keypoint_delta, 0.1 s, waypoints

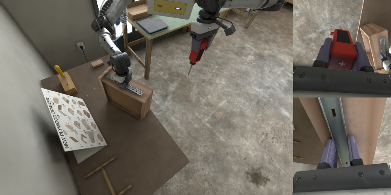R -102 632 488, -2 100 2, 51 -1 86, 25. L 251 366 501, 13 98 -15, -89 4 -46, 42. Base. Camera 1700, 4 85 53, 100 -5 0

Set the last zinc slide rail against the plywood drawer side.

R500501501513501520488501477 L500499499509499506491500498 B500500500
